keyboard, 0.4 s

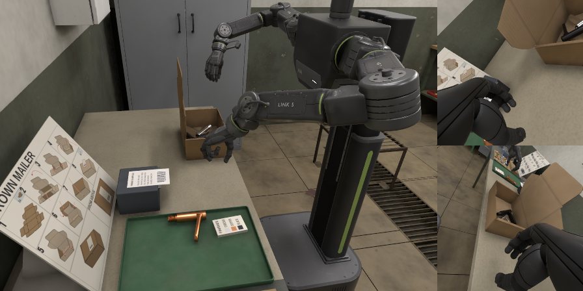R 1 437 1343, 0 100 -1, -34 -1 -94, 32, tips 12 17 104, 18 62 105, 4 61 105, -11 62 102, -24 63 92. L 7 473 738, 0 100 1, 95 0 -30, 33, tips 12 -17 104, 20 -62 105, 5 -62 105, -8 -34 55, -18 -33 50. Base. Camera 1398, 1 51 86, 100 -2 0

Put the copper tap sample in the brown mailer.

R> x1 L> a31 f18 s88 q9 x1
